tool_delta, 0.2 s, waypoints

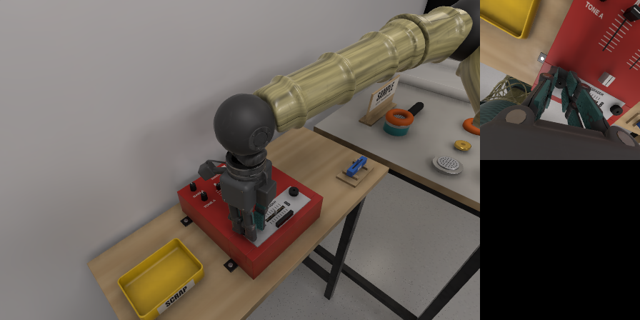R -9 466 349, -1 100 1, 57 0 82, 18. Camera 564, -4 65 76, 100 6 0

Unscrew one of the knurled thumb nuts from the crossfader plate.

R499500500500500499512
